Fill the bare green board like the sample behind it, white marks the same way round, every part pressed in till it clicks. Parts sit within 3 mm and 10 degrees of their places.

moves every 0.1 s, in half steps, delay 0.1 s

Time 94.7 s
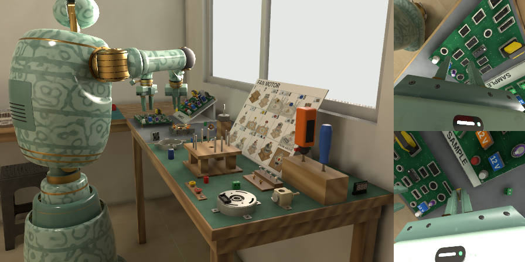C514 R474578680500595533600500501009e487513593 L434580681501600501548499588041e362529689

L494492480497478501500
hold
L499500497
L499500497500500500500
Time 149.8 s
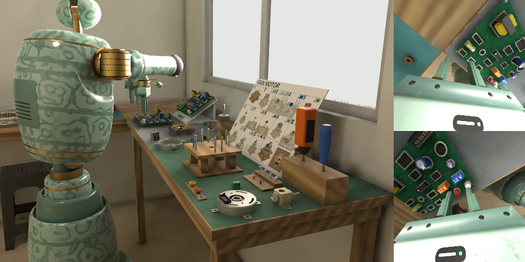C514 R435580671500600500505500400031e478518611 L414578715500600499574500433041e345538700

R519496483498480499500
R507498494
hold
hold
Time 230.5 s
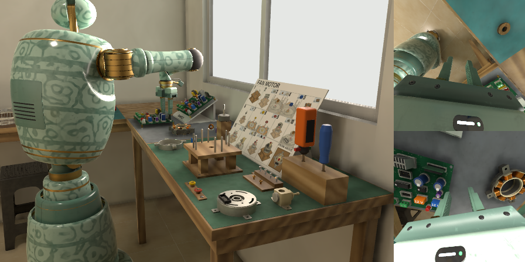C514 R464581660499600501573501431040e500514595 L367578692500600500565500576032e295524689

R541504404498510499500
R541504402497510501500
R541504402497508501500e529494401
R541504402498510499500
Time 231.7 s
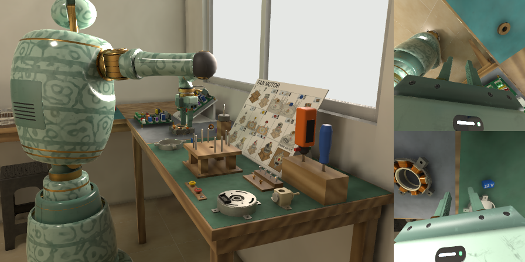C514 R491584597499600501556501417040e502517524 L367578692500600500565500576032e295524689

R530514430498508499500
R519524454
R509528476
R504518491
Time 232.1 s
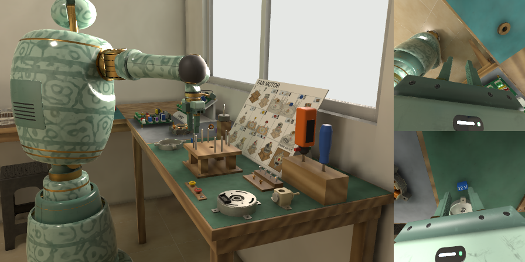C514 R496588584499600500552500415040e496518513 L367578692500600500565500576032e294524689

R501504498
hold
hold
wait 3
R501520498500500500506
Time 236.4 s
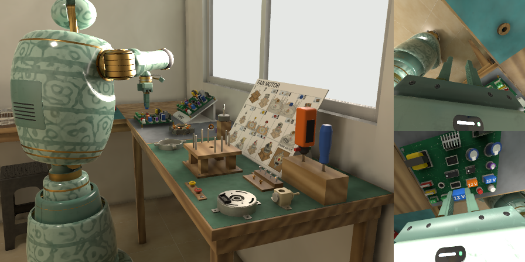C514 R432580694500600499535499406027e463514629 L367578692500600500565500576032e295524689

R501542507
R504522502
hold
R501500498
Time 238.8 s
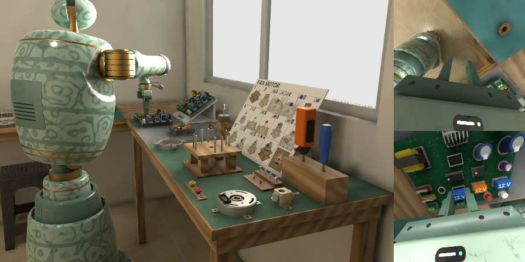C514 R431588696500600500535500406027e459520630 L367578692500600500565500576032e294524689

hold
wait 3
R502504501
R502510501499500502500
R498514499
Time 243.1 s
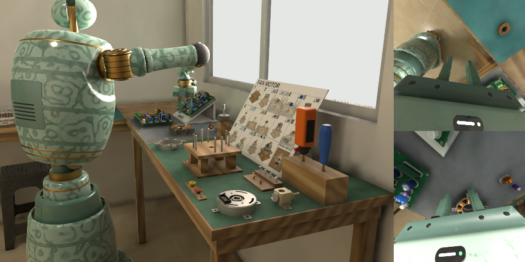C514 R490581656500600500598500479040e503509587 L367578692500600500565500576032e294524689

R585510441500456500500
R585510441500458500500
R585512441501458498500
R584514442501458498500
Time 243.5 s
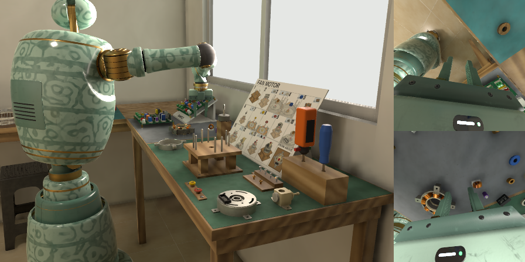C514 R509584643500600501599500512040e508509573 L367578692500600500565500576032e294524689

R575516449498462499500
R562520458498470499500
R541524473500480500500
R524524482500488500500
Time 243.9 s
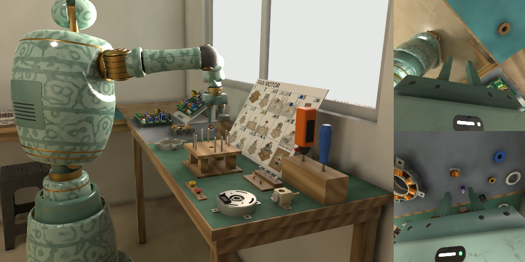C514 R522588634499600500594501534040e509512566 L367578692500600500565500576032e294524689

R511516492
R503504499501498498500
hold
R498498499
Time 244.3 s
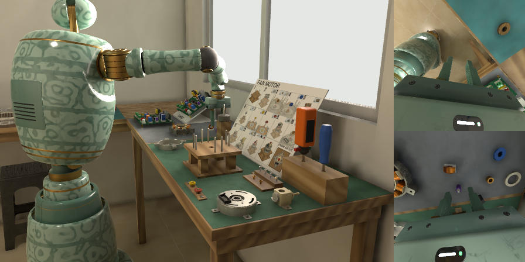C514 R524590633500600500593500537040e509513566 L367578692500600500565500576032e295524689

hold
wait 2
R497516501500506500492
R496532500500512500500
R497532501
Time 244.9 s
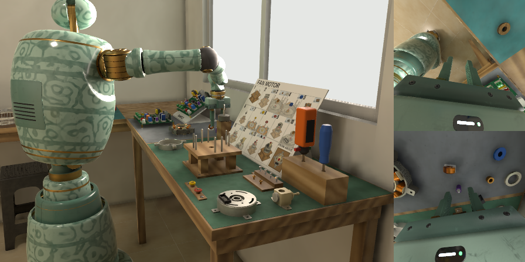C514 R523593633500600500594500534032e509514566 L367578692500600500565500576032e295524689

R498522499
R498510499
hold
R500500500
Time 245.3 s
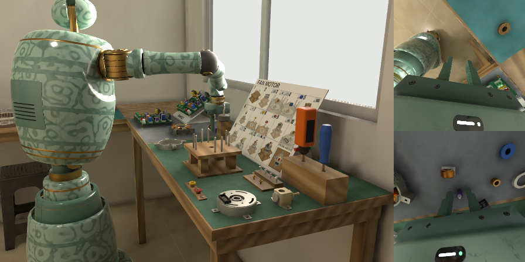C514 R523597633500600500595500532032e509516567 L367578692500600500565500576032e295524689

hold
R498500499500502500468
hold
hold
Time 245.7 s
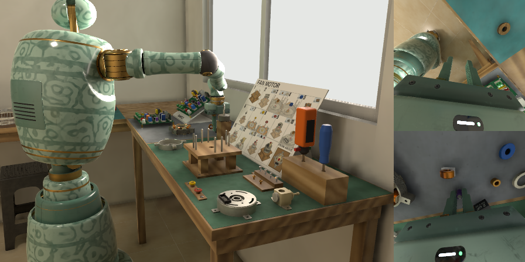C514 R523597633500600500595500531012e509516567 L367578692500600500565500576032e295524689

R501498498
R500494500
R495478502500508500500
R486458507500518500500
R476440513500534500500
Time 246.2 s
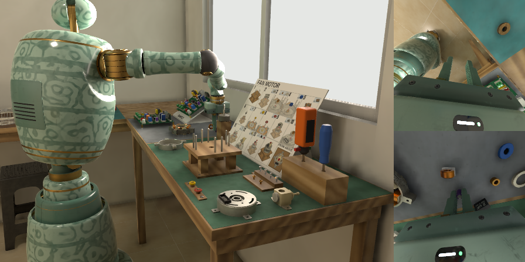C514 R522594634500600500596500527012e509514566 L367578692500600500565500576032e295524689

R465432519498548499500
R460432523498558499500e496466514
R459436525499560502500
R465446519499550502500
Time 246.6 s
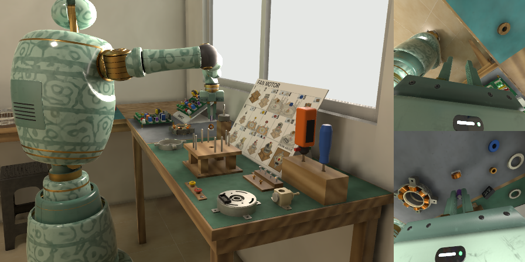C514 R515580638500600500599500489012e508507568 L367578692500600500565500576032e295524689

R474460514500538500500
R486478507500522500500
hold
hold
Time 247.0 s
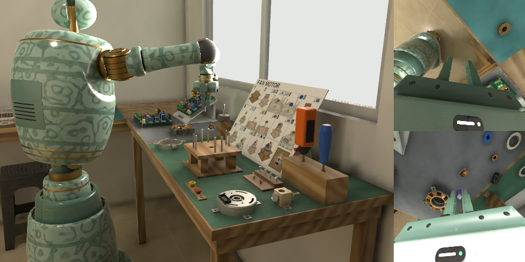C514 R510573641500600500594500466012e508505570 L367578692500600500565500576032e295524689

R500500500
B500500501
B500500509
B500500524
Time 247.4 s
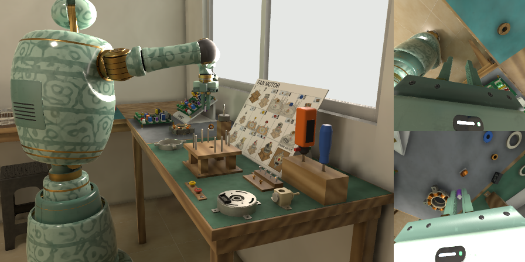C514 R510573642500600500594500467012e508505571 L366578692500600500564500577032e293524688

R498498499 B500501541
B500501554
B500501563
B500501566
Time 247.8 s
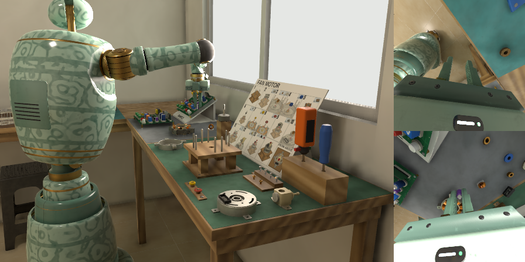C514 R496573664500600500598500482012e505505593 L346578691500600500551500586032e275524676

B500501564
B500501558
B500501547
B500501532
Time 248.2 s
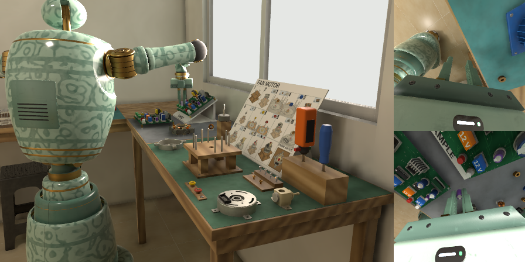C514 R476573685500600499600500500012e498505617 L324578685500600500535500594032e257524658

B500500515
hold
hold
hold
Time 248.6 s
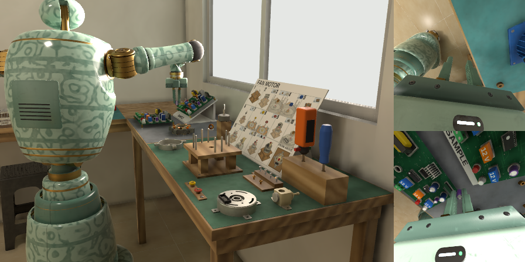C514 R474573688500600500600500502012e496505620 L321578684500600500533500594032e255524655

hold
hold
hold
R476504509500520500500
R448510522500540500500
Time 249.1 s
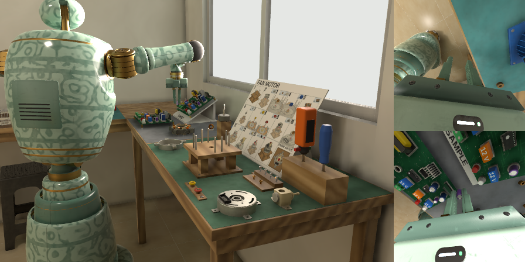C514 R473573688500600500600500500012e496506622 L321578684500600500533500594032e255524655

R427514532500554500500
R417516536500564500500
R412516536500568500500
R412516536502570501500
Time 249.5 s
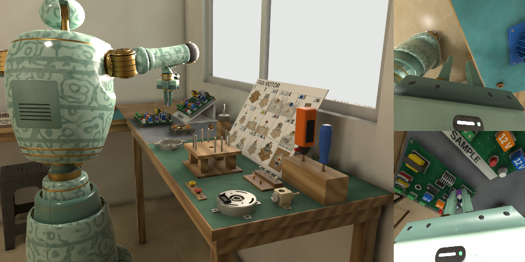C514 R457576695500600499591500458012e487509634 L321578684500600500533500594032e255524655

R412518536503570499500
R413520534500568500500
R421524531500562500500
R434528527502554501500
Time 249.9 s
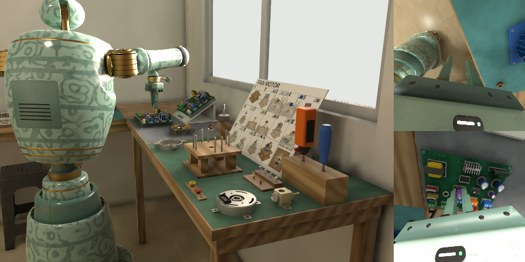C514 R438581703500600499558500418012e475514645 L321578684500600500533500594032e255524655

R456528519502536501500
R475526510500520500500
R489514504
R498504499
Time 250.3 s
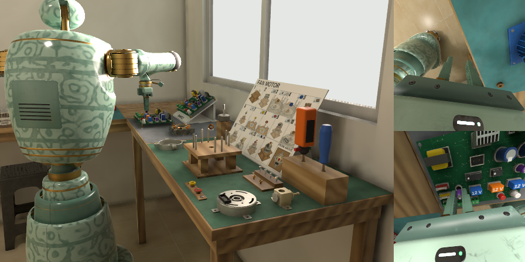C514 R429587707500600499537500407012e469518649 L321578684500600500533500594032e255524655

hold
hold
hold
hold
hold
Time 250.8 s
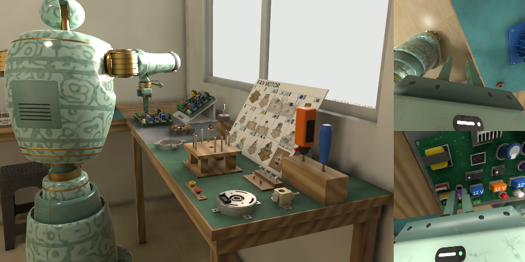C514 R429587707500600500537500407012e469518649 L321578684500600500533500594032e255524655

R503508499
R504520500501498498500
R500522500
R496520498
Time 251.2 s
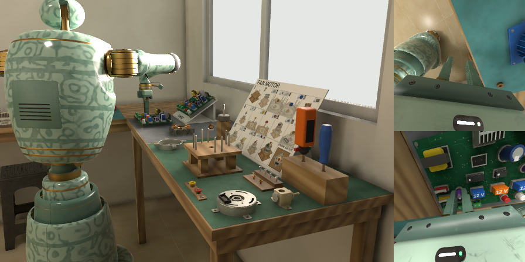C514 R429590707500600500538500407012e469520649 L321578684500600500533500594032e255524655

R497516496502500501500
R501514498
hold
hold
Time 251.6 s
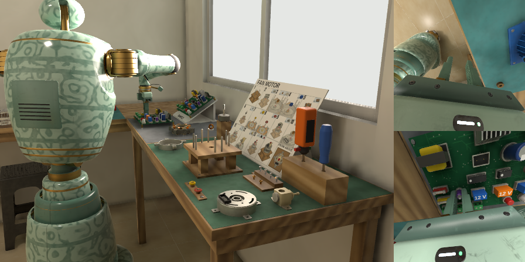C514 R429592707500600501538501407012e469521648 L321578684500600500533500594032e255524655

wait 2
R501520498
R501526498
R501528498
R499524497
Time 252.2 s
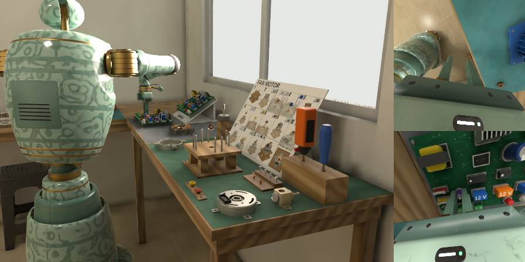C514 R429592707500600501538501407012e469521649 L321578684500600500533500594032e255524655

R501510498
R501496498
R501492498
hold
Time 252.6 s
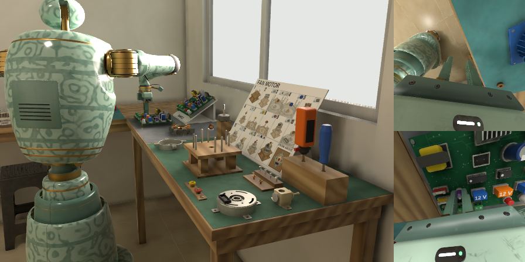C514 R429592707500600500538500407012e469521649 L321578684500600500533500594032e255524655

hold
hold
R498492499500500500512
hold
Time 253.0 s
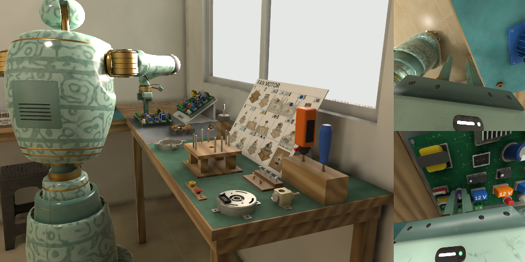C514 R429592707500600501538500407015e469521649 L321578684500600500533500594032e255524655

hold
hold
R504496497
R511472492
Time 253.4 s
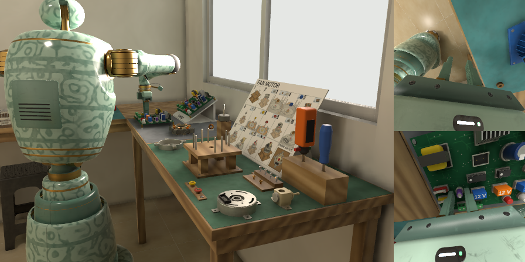C514 R429591707500600501538501407024e469520648 L321578684500600500533500594032e255524655

R521448483500502500500
R545448466500504500500
R570460449500508500500
R583476440498508499500
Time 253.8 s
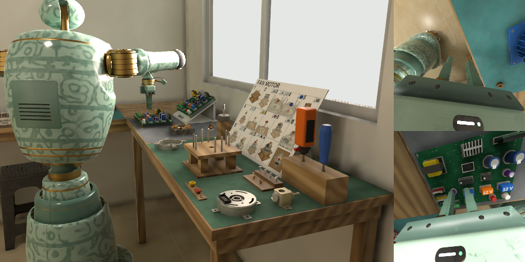C514 R439581700500600501535501406024e480514641 L321578684500600500533500594032e255524655

R587492437498508499500
R588500435499510502500
R589504433497510501500
R589504433498508499500
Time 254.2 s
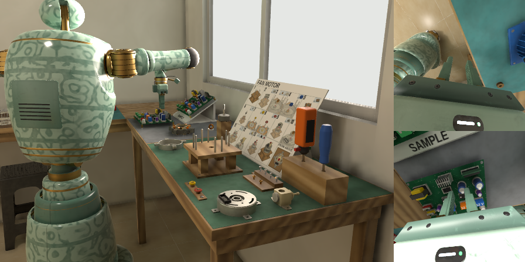C514 R458580686500600501528501404024e495513625 L321578684500600500533500594032e255524655

R590504436498508499500e547498418
R589504438500510500500e539496417
R587506437500510500500
R588504435498508499500
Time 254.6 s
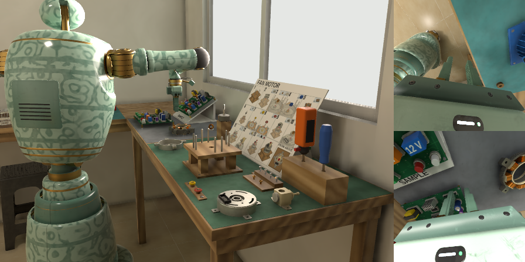C514 R477581673500600501521501402024e504513606 L321578684500600500533500594032e255524655

R588506435498508499500
R587504437498508499500
R588504435498508499500
R589504438501510498500
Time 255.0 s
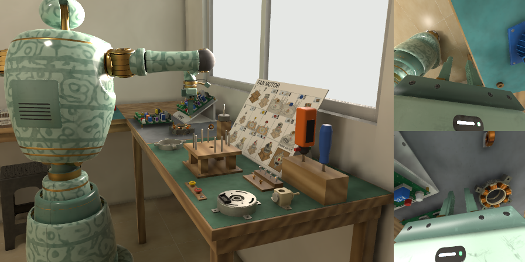C514 R497582658500600500516500401024e507515588 L321578684500600500533500594032e255524655

R586508439501510498500
R575512444498508499500
R561516454498506499500
R542520471
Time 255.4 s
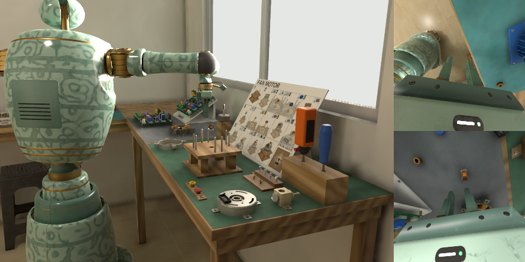C514 R513585646500600500509500400024e508517575 L321578684500600500533500594032e255524655

R524522482500502500500
R511514492
hold
hold
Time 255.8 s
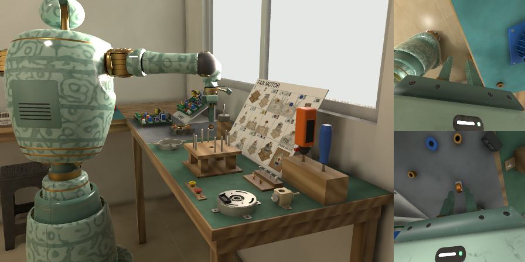C514 R516588644500600500509500400024e507517574 L321578684500600500533500594032e255524655

hold
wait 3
R502524501500502500506
R502546501501504498500
R502542501
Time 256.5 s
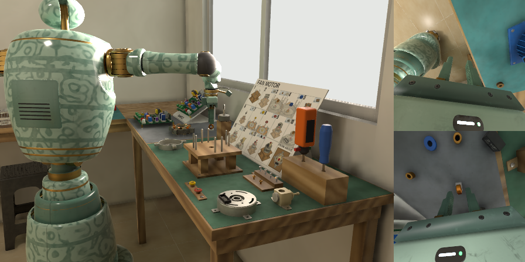C514 R517593644500600500507500400030e508517575 L321578684500600500533500594032e255524655

R500526500500502500500
hold
R501502498
hold
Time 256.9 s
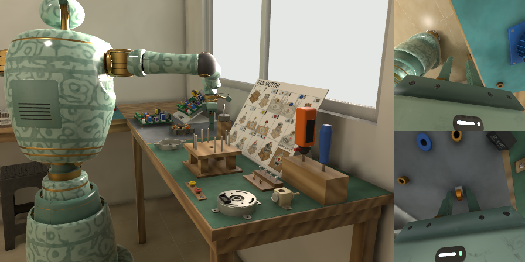C514 R517597644500600500506500400030e508518577 L321578684500600500533500594032e255524655

hold
R498498499500500500470
hold
hold
